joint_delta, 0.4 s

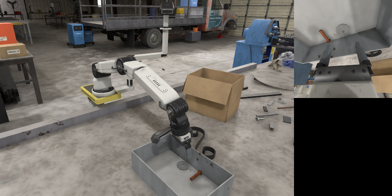R joints 2 68 38 12 72 97, 760 13 997, 5 20 -98, -98 22 0, 62. Camera 1178 -471 1488, -73 55 -41, 60 80 0

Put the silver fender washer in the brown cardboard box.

R494551490503460489500
